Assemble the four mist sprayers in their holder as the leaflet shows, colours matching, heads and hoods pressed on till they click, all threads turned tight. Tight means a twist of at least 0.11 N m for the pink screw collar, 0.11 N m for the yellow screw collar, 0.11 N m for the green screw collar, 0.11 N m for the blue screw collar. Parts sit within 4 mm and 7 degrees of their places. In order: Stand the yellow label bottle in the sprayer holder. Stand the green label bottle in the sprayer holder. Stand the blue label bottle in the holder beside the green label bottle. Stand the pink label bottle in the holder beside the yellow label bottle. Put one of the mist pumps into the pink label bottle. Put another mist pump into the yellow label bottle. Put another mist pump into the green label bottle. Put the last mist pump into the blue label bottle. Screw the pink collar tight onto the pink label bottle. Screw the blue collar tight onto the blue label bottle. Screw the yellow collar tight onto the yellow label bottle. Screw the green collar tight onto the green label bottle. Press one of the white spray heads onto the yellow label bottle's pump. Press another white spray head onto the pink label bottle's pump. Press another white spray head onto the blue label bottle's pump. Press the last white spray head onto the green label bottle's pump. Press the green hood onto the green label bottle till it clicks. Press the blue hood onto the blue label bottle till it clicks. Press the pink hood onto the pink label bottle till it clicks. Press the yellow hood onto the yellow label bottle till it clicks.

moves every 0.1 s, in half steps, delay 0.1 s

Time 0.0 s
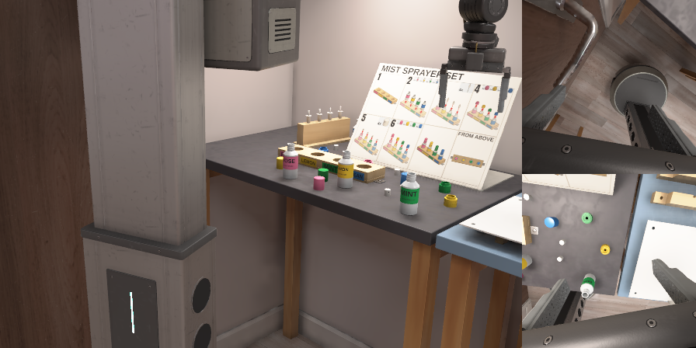C517 R616559562500600500591500458110e620452513 L417559629500600500590500457110e473467629

hold
B500500498
B500500494
B501500487
B501500479
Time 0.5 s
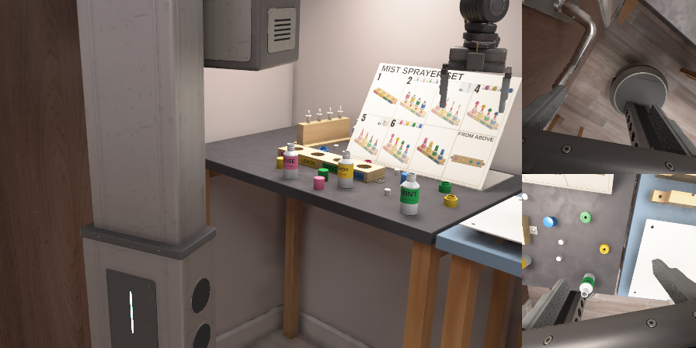C517 R616559561500600500590500457110e620452512 L418559630500600500590500456110e474467629

R501500498 B501500473
B501500467
R501500496 B502500460
B502500454
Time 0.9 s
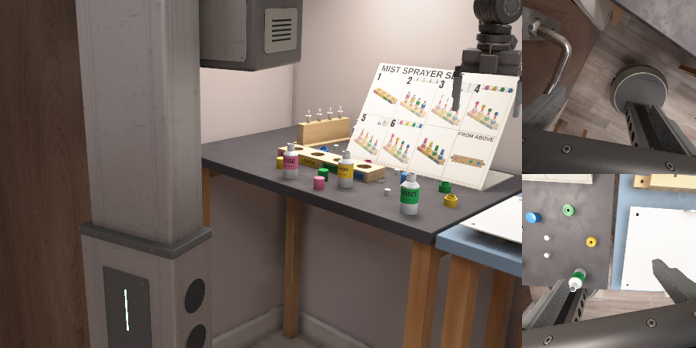C517 R620559548500600500586500449110e620452501 L429559634500600500586500449110e482467628

L503500500 B503500449
B503500444
B503500438
B503500434
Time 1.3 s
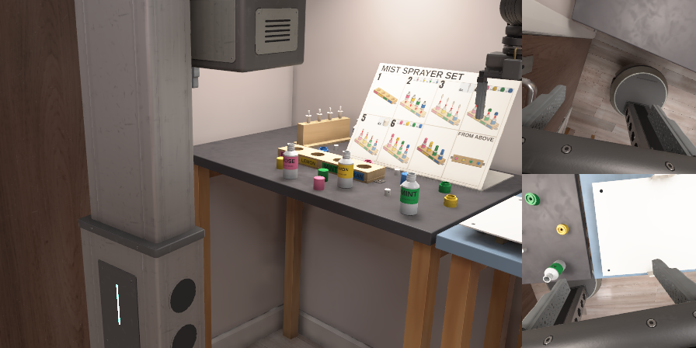C517 R624559525500600500577500437110e617452479 L449559639500600500577500436110e500467625

B503500429
R500500497 B503500426
B504500423
B504500420
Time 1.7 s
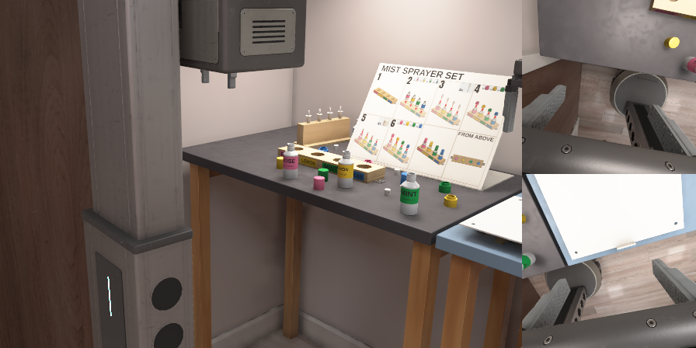C517 R624559492500600500562500422110e607452450 L476559641500600500562500422110e523467617

B504500415
R498498499 B504500414
B504500414
L500498500 B504500411
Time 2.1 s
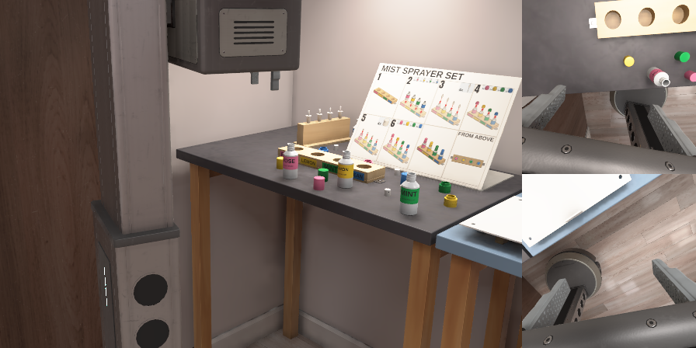C517 R615559456500600500542500409110e589452419 L507559636500600500541500409110e547467602

B505500411
B505500411
B504500413
B504500413
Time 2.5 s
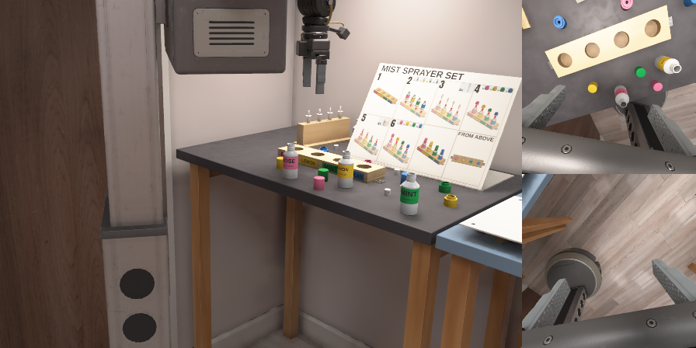C517 R596559421500600500517500401110e561452392 L539559623500600500517500401110e568467579

L497500500 B504500415
B504500418
B504500420
B504500422
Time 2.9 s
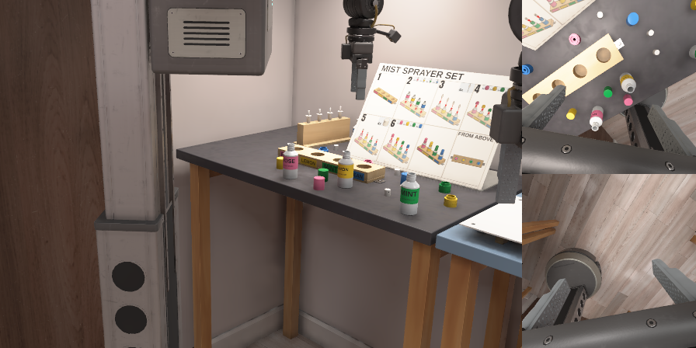C517 R570559393500600500492500400110e529452374 L564559603500600500492500400110e581467554

B504500426
L499500502 B503500431
R500500503 B503500434
B503500440
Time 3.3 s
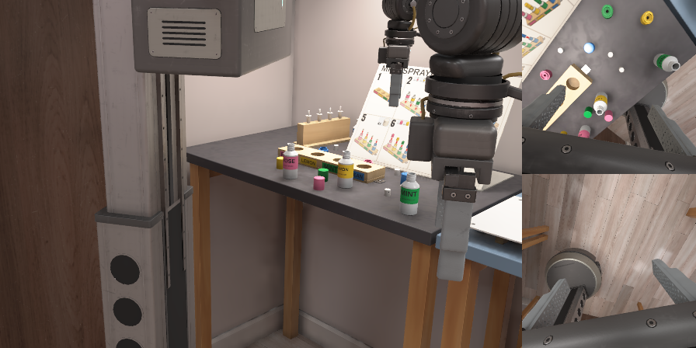C517 R544559375500600500472500404110e499452364 L581559581500600501471500404110e588467529

B503500445
B503500451
B502500457
L500500503 B502500463
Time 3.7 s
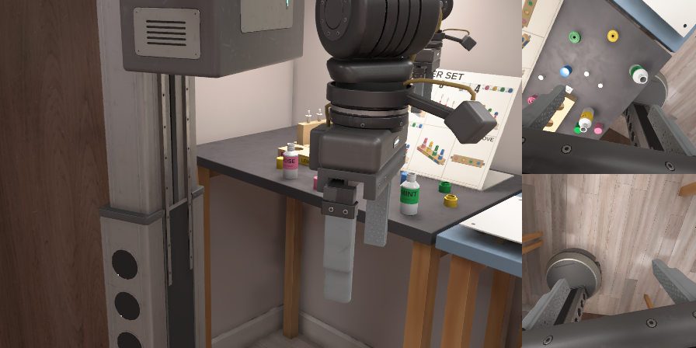C517 R522559366500600500457500410110e475452362 L591559564500600501457501410110e590467510

R502498501 B502500470
B501500476
B501500483
R503500503 L500500503 B501500489
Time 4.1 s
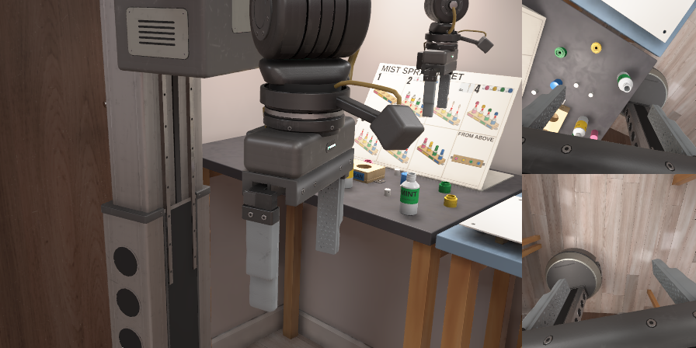C517 R510559362500600500450500414110e461452362 L595559554500600501449501414110e589467499

B499500496
B492500499
B480500501
B466500502
